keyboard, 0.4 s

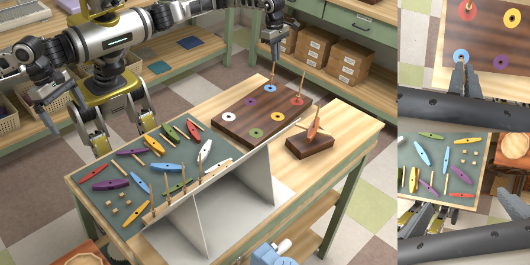R -362 687 828, 33 93 -17, -45 0 -89, 110. L 304 782 1315, 14 98 -16, -76 0 -65, 5. Base. Camera 964, 0 67 74, 100 0 0

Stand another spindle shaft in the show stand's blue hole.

L> f5 x5
